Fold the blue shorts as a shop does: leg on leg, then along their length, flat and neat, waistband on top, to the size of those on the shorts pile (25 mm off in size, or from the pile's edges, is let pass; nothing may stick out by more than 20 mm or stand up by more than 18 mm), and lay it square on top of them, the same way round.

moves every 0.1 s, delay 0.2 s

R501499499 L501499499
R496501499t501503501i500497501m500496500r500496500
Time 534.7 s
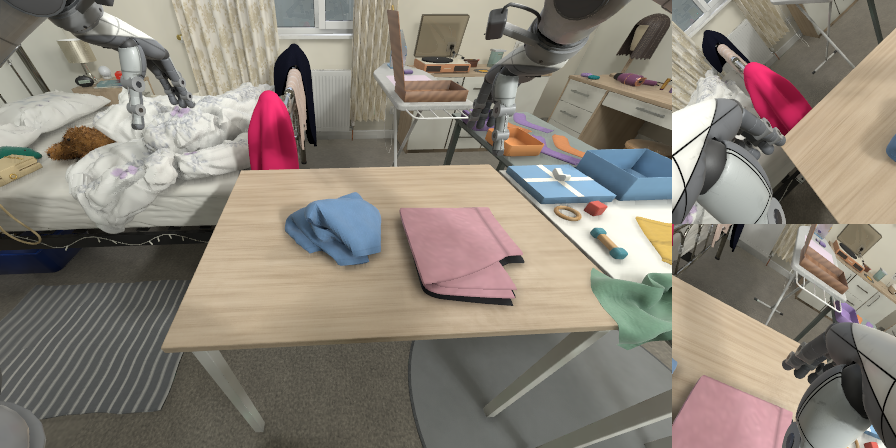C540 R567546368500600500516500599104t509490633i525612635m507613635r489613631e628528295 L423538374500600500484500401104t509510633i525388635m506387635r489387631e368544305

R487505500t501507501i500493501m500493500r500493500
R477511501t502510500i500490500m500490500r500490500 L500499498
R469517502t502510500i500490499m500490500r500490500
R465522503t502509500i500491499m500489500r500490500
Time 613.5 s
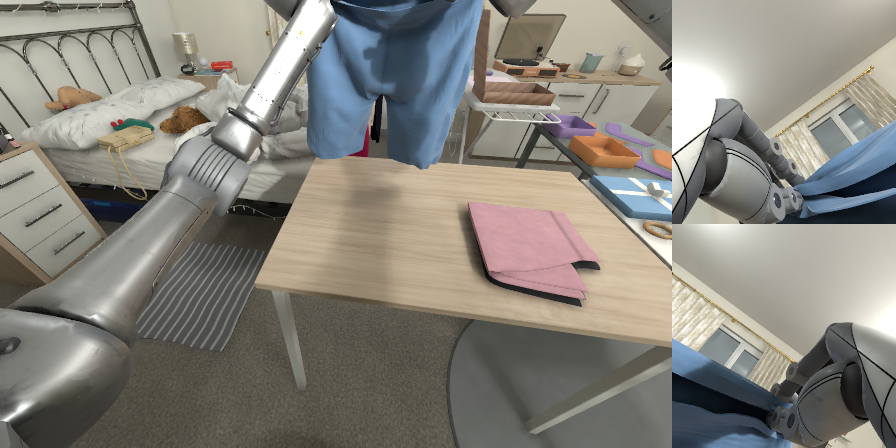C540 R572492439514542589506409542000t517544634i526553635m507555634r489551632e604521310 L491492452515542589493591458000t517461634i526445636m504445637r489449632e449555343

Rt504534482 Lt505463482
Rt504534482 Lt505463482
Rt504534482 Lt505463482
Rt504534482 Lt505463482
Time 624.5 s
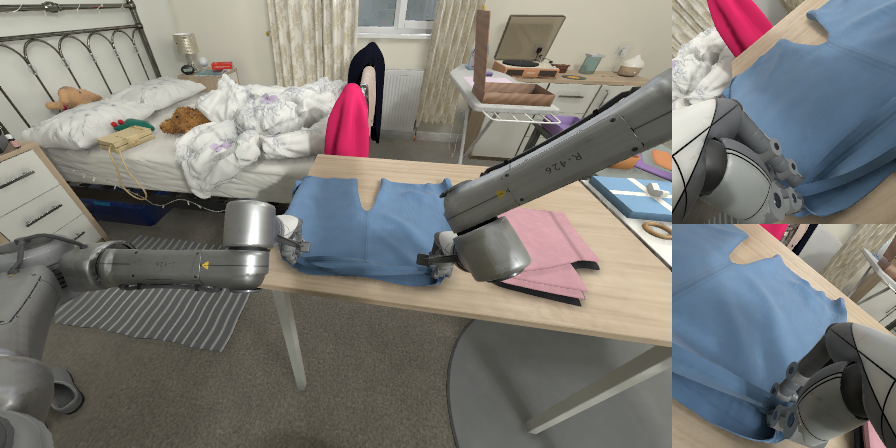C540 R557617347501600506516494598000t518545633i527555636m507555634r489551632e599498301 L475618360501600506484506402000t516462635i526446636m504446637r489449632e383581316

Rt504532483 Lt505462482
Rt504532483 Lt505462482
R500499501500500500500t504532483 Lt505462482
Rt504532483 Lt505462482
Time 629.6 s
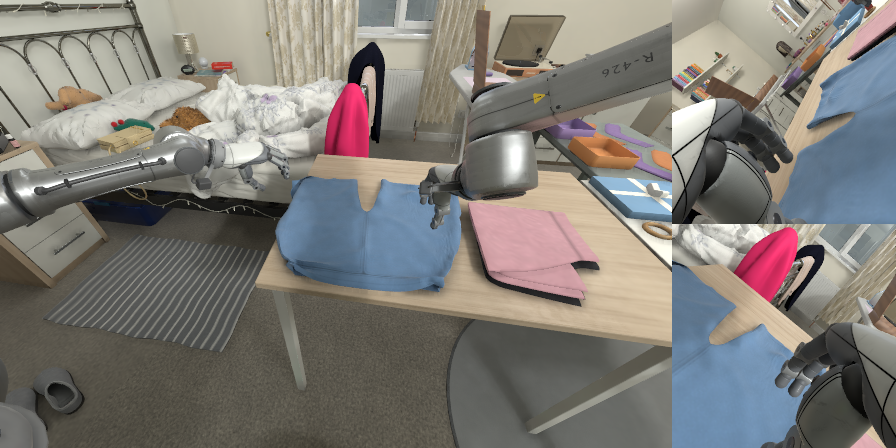C540 R552587366500598519504481598053t513516634i525585636m506586635r488586632e605488290 L457592406529588538416543466054t513484634i525414635m506414635r489414631e370555308

R499497501503498500500 L492500518508515498500
R499498501503498500500 L492498518508515498500
R499499500503498500500 L493499514506512499500
L496499510504509499500
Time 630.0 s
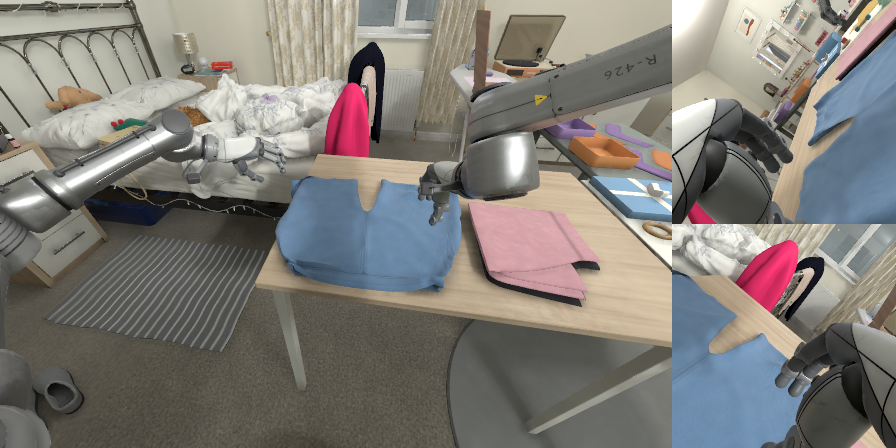C540 R551586367500597523501477597053t513516634i525585636m506586635r488586632e606489289 L454592413540583540413548488054t513484634i525414635m506414635r489414631e377565314

L499499504
L500499500501501500500
hold
hold
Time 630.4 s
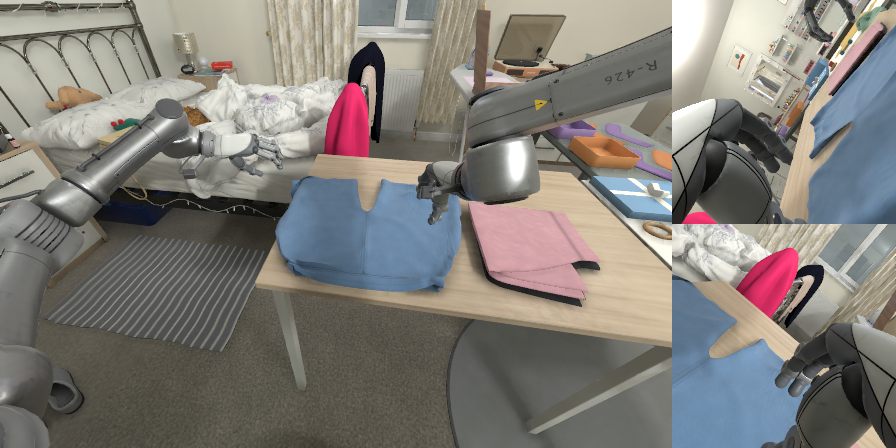C540 R550586368500597526499474597053t513516634i525585636m506586635r488586632e606489289 L452591419549578539414550506054t513484634i525414635m506414635r489414631e384569320

hold
hold
R502500499 L502498499
hold
hold
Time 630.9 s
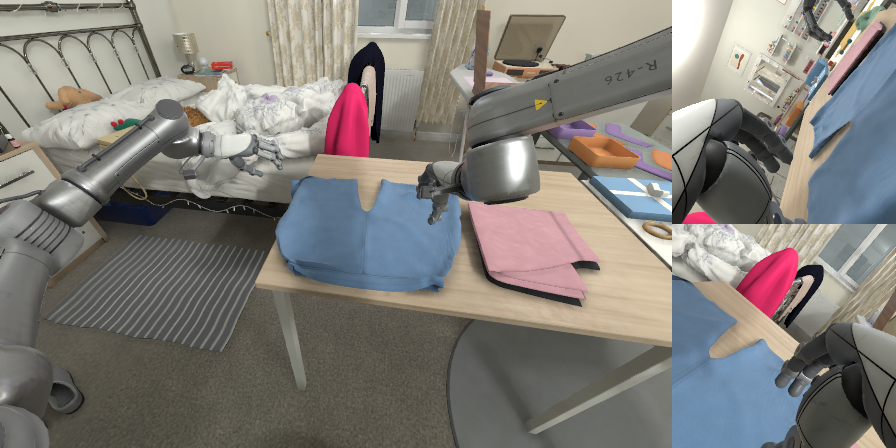C540 R550586368500597526499474597053t513516634i525585636m506586635r488586632e606489290 L452592419548578539414550506054t513484634i525414635m506414635r489414631e384569320

hold
L501499498
R499500497500500501500
R495503495498500503500
R489508491495500506500
R481512486492501510500e496505508
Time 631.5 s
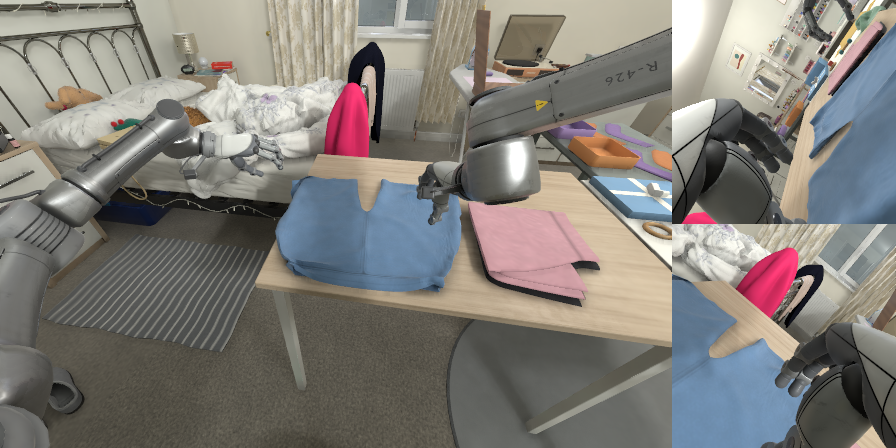C540 R550586367499597525499475597053t513516634i525585636m506586635r488586632e607490290 L452591419548578539414550506054t513484634i525414635m506414635r489414631e384569320

R474515482490501513500
R467516477487502516500
R460516473484503520500
R453513469482504524500e499517514
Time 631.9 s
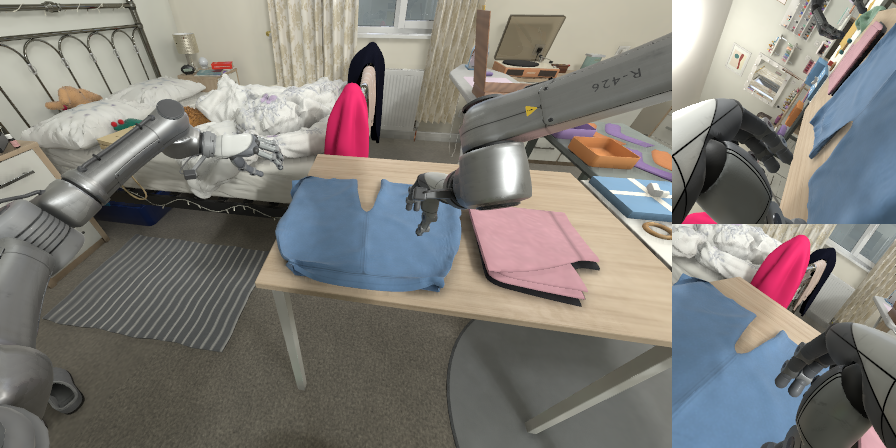C540 R542591362487598515502485599053t513516634i525585636m506586635r488586632e606492292 L452592419548578539414550506054t513484634i525414635m506414635r489414631e384569320

R447509466479505528500e499519515
R442503465477507531500e500523517
R438495466475509533500e500527518
R437485469473511535500e500530518
